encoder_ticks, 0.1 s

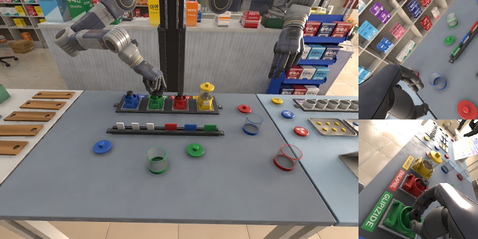R joints 55 59 -94 113 78 -66 -32, 356 -61 76, 0 0 -100, 8 100 0, 17, tips 14 31 124, 23 64 125, 6 62 124, -10 41 57, -22 41 52. L joints 95 87 -82 107 96 -62 -10, 425 373 203, 0 0 -100, -93 36 0, 29, tips 15 -25 125, 23 -69 126, 6 -69 125, -10 -40 66, -21 -39 60. Torso joints 565. Base. Camera 982 36 445, -77 1 -64, 0 100 2
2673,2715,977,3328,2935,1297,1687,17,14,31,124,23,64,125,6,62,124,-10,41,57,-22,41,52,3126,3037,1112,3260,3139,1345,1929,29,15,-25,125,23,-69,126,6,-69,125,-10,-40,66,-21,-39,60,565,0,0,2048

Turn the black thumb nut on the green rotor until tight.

2734,2650,916,3437,2654,1307,2054,2,18,46,120,22,57,123,6,55,121,-11,42,56,-21,42,51,3125,3038,1112,3260,3139,1345,1929,29,16,-25,125,23,-69,126,6,-68,125,-10,-40,66,-21,-39,59,565,0,0,2048
